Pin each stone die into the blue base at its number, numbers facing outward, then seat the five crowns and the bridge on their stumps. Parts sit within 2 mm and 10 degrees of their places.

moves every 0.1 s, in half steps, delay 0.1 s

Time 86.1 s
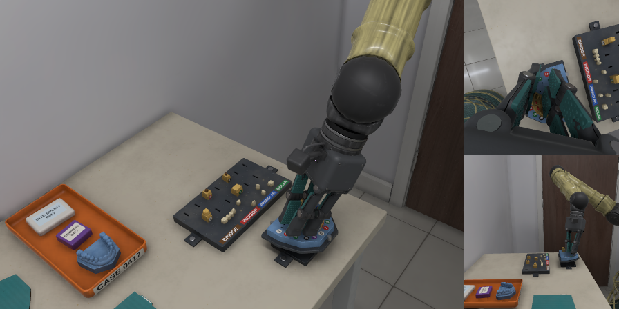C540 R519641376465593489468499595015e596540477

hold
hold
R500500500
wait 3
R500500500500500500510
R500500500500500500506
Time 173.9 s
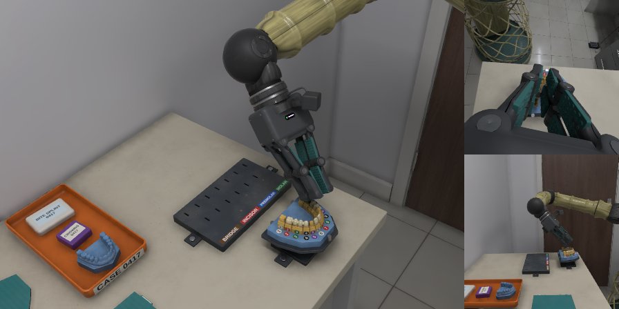C540 R525636389540574446420500441009e592583498

hold
R500504500
hold
R499502498
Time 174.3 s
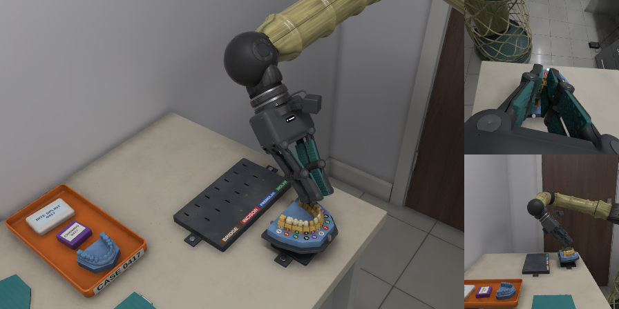C540 R525637389540574446420500441009e592583498

R501502498
hold
hold
hold
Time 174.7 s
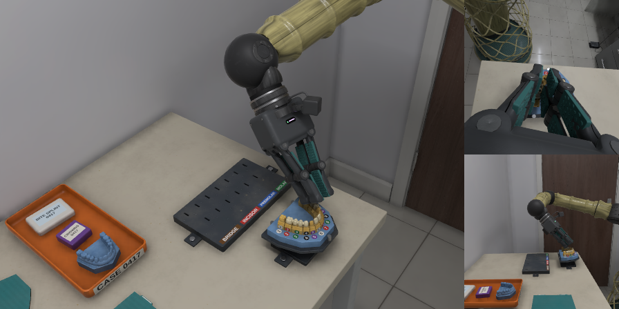C540 R525637389540574446420500441009e592583498

R499502498
R499504498
R500504500
R500502500
hold
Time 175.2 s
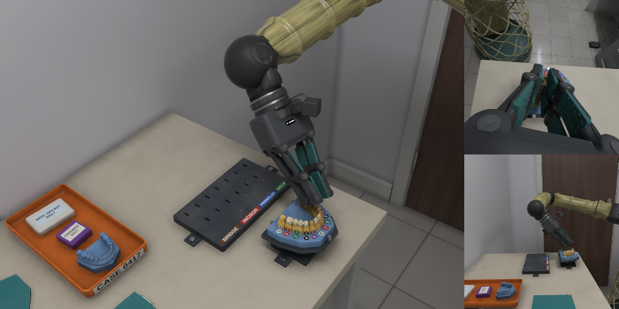C540 R525638389540574446420500441009e592583498

hold
hold
R500500500500500500505
hold
hold
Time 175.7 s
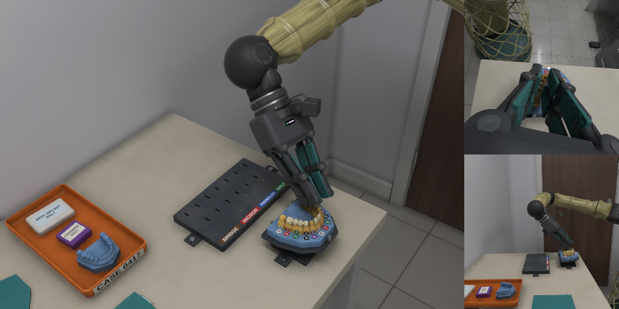C540 R525638389540574446420500441015e592583498

R501500498
R501490498
R501472498502500501500
R501456496508500506500
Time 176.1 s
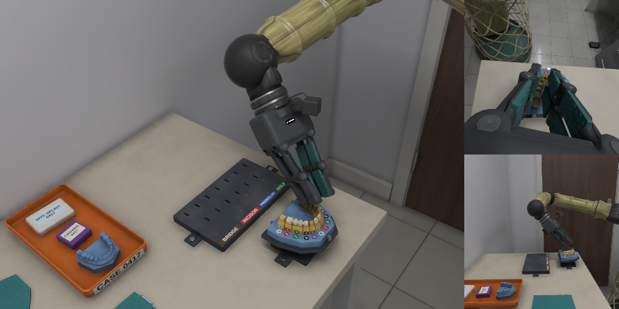C540 R525636389540574446420500441014e593582498

R501444489516500512500
R502438485523500517500
R504438482525500518500e499446480
R505450486523500517500
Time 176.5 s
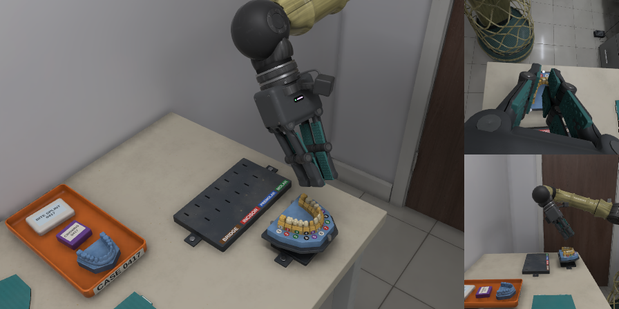C540 R525623386531586458420500441015e593571495

R502464491518500514500
R500478494510500508500
R501490496
hold
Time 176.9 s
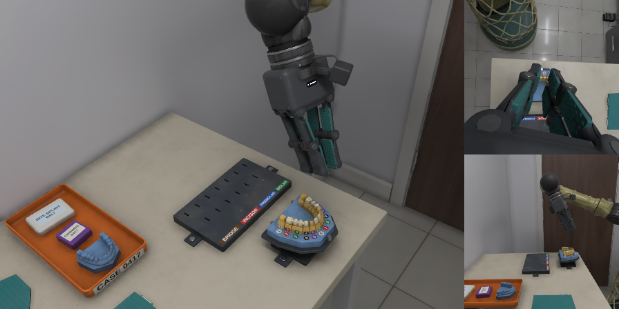C540 R525618385525591466419500441015e593566492

R500500500500500500500
hold
R499500498500500500540
R500500500500500500540
R500500500500500500540
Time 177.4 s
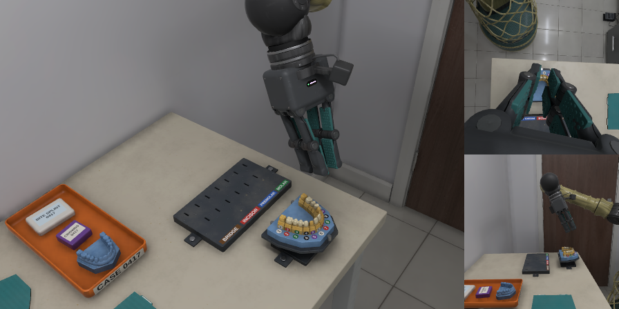C540 R525618385525591466419500441024e593566492

R501500498500500500525
hold
hold
R500498500
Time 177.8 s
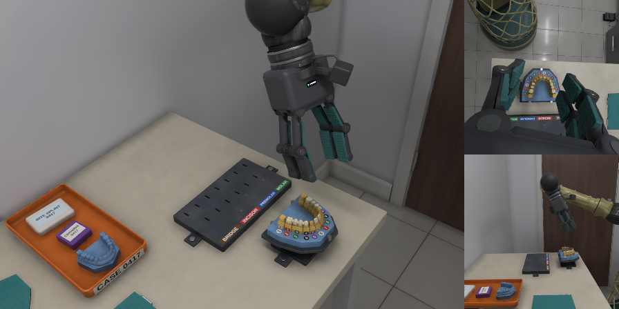C540 R525618385525591466419500441060e593566492

hold
hold
hold
hold
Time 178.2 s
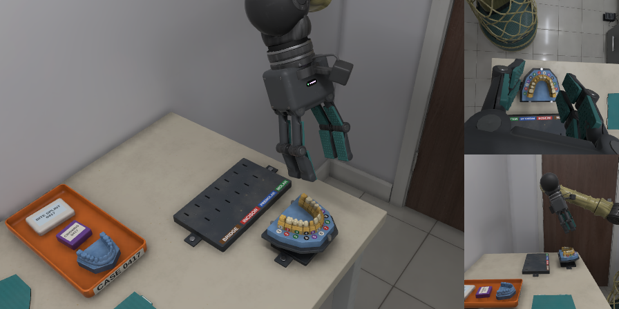C540 R525618385525591466419500441060e593566492

hold
hold
hold
hold
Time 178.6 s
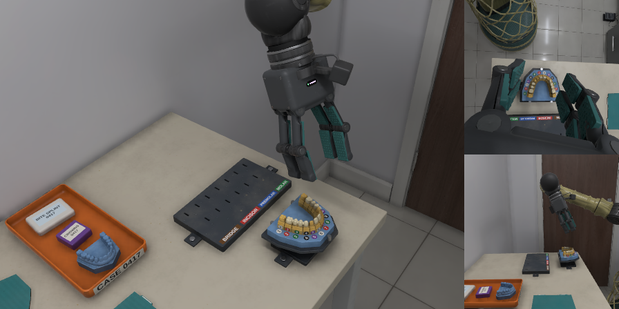C540 R525618385525591466419500441060e593566492

done
